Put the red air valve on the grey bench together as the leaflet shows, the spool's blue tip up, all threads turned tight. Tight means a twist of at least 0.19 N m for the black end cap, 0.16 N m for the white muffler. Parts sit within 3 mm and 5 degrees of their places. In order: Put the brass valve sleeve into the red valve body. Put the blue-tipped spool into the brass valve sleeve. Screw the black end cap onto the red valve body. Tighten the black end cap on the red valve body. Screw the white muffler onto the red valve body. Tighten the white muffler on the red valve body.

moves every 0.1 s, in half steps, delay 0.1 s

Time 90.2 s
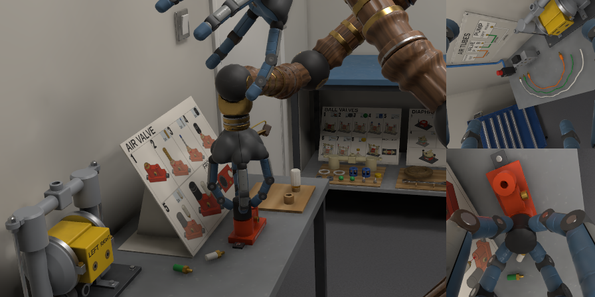C519 R499656598500600500499500400036t500472679i528500678m500528678r473500678e553601687 L489553531425562476503540592195t500610679i610500679m500390679r390500679e589579487

R504496502500598500500
R504496500500600500500
R504496500502602500500e515512474
R504496500500604500500
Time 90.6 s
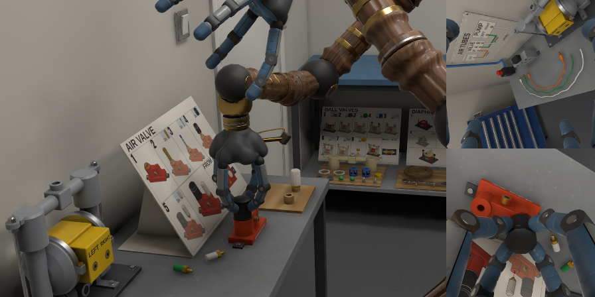C519 R499656598500600500430500429036t500472679i528500678m500528678r473500678e558606683 L489553531425562476503540592195t500610679i610500679m500390679r390500679e589579487

R504496500500604500500
R504496500500604500500
R504496500500604500500e517508476
R504496500500604500500
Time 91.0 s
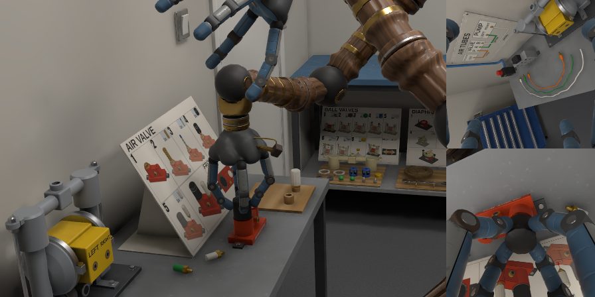C519 R499656598500600500400500502036t500472678i528500678m500528678r473500678e563610678 L489553531425562476503540592195t500610679i610500679m500390679r390500679e589579487

R504496500500604500500
R502496500500604502500
R502496500500604502500
R502496500500604500500i480502489m498480489r519497490e513504476
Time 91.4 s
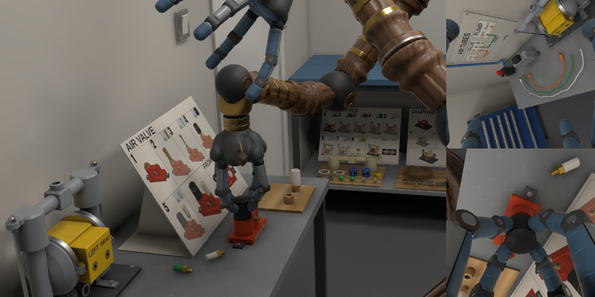C519 R499656598500600500432500573036t500472678i528500678m500528678r473500678e568613673 L489553531425562476503540592195t500610679i610500679m500390679r390500679e589579487

R502496500500604500500
R502496500500604502500
R502496500500604502500
R502496502500598502500
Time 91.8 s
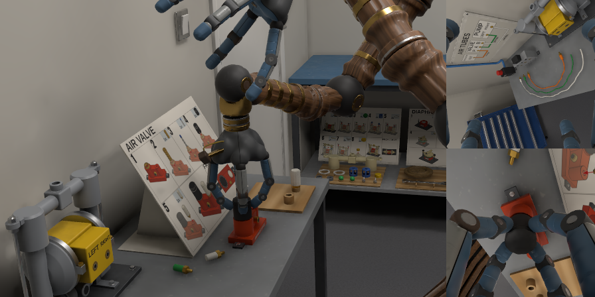C519 R499656598500600500506500600036t500472678i528500678m500528678r473500678e572615668 L489553531425562476503540592195t500610679i610500679m500390679r390500679e589579487

R502496502500568500500
R502496502500540500500
R502496502500528502500m500480490e498496496
R502496502500526502500
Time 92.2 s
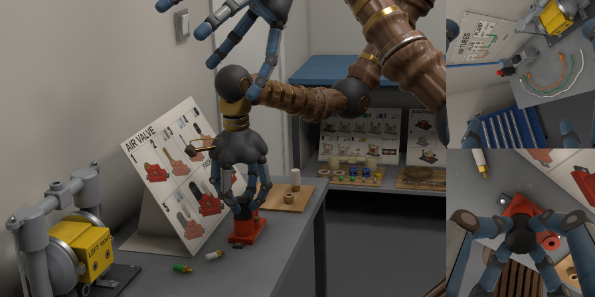C519 R499656598501600500551500586036t500472678i528500678m500528678r473500678e575616664 L489553531425562476503540592195t500610679i610500679m500390679r390500679e589579487

R502496502500526500500
R502496500500528500500e509498475
R502494500500528502500e527502455
R502496502500520502500e527500455
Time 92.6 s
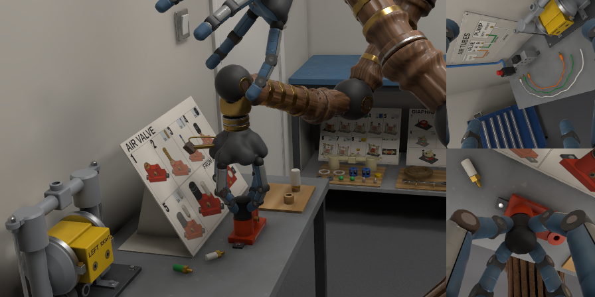C519 R499656598500600500568500573036t500472678i528500678m500528678r473500678e576616662 L489553531425562476503540592195t500610679i610500679m500390679r390500679e589579487

hold
Ri481500489r519498490
R502496502
hold
hold
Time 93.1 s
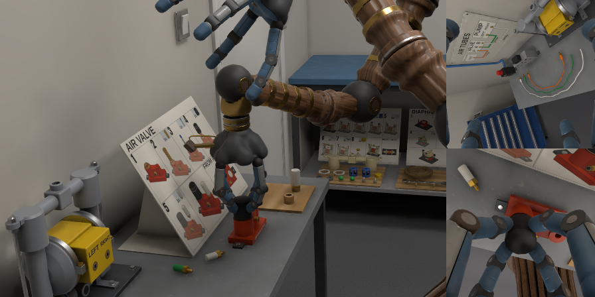C519 R499656598500600500573500569036t500472678i528500677m500528678r473500678e581617657 L489553531425562476503540592195t500610679i610500679m500390679r390500679e589579487

R502496502500502500500
R502494502
hold
hold
R502494500500496500500t500508497i490500496m500490496r510499496
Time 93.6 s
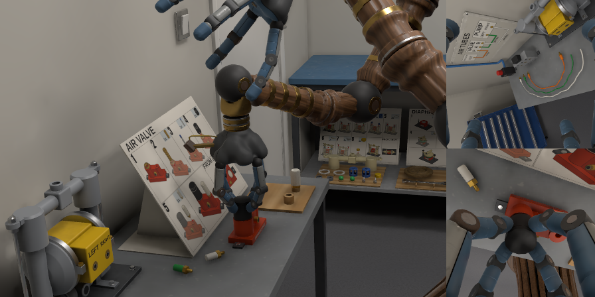C519 R499656598500600500573500568036t500472678i528500677m500528678r473500678e580617657 L489553531425562476503540592195t500610679i610500679m500390679r390500679e589579487

R502494500500494500500t500499500i499500500m500499500r501500500e501494488
R502494502500492502500i501500500m500501500r499500500e503496488
R504496502500482502500t500498499i501500499m500501499r499500499
R502496502500450500500t500499499i502500499m500502499r498500499
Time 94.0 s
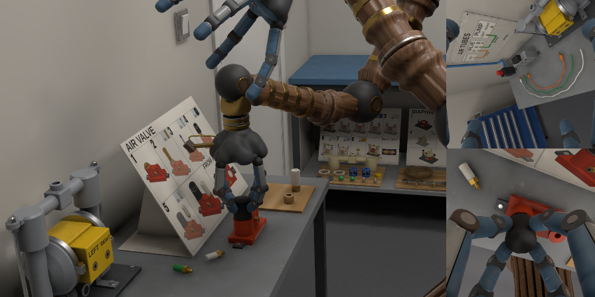C519 R499656598500600500570500571039t500470679i530500679m500529679r471500679e581617656 L489553531425562476503540592195t500610679i610500679m500390679r390500679e589579487

R502498502500416500500t500498499i502499499m500502499r497500499
R502498502500402500500t500493500i507499500m501507500r492500500
R502500502500400500500t500494501
R500498502500400500500i504500501r495501501
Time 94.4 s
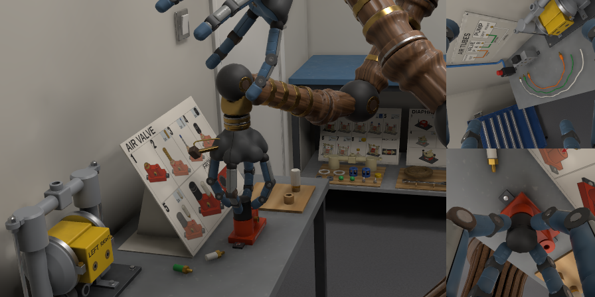C519 R500655598500600500522500597045t500467678i533500678m500532678r468499678e579616659 L489553531425561476503540592195t500610679i610500679m500390679r390500679e589579487

R502498504500398500500
R502498504498396498500
R502500502500396498500e473490525
R502498502500396500500
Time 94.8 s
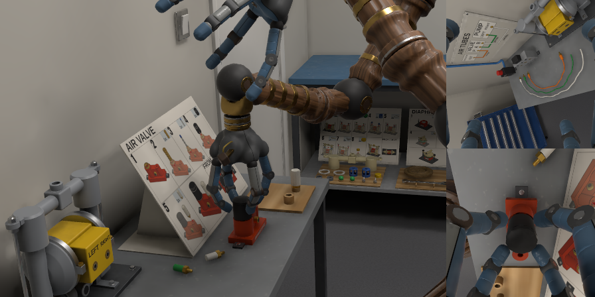C519 R499655598500600500446500584054t500463679i537500678m500537678r463500679e575616663 L489553531425561476503540592195t500610679i610500679m500390679r390500679e589579487

R502498502498396498500
R502496502498396498500
R502498502500396500500
R502498502500394500500
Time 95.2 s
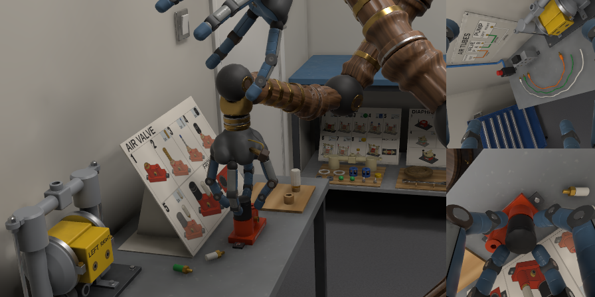C519 R499655598500600500402500519054t500463679i537500678m500537678r463500679e571614669 L489553531425562476503540592195t500610679i610500679m500390679r390500679e589579487

R500498502500396498500
R500498502500396498500
R502498502500396500500
R502498502498396500500e473480525
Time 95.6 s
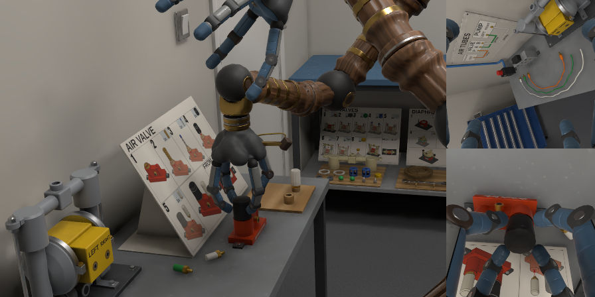C519 R499655598500600500419500442054t500463679i537500678m500537678r463500679e566612674 L489553531425561476503540592195t500610679i610500679m500390679r390500679e589579487

R502496502498396498500
R500496504500396500500
R502498502500396500500
R502498502500398498500
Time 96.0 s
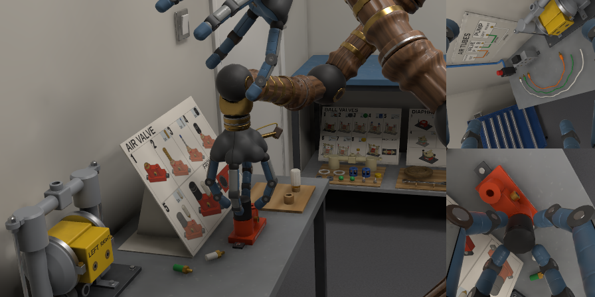C519 R499655598500600500486500401054t500463679i537500678m500537678r463500679e561609679 L489553531425561476503540592195t500610679i610500679m500390679r390500679e589579487

R502498502500400498500
R502496502498400500500
R502496502498400500500
R500498504500400500500
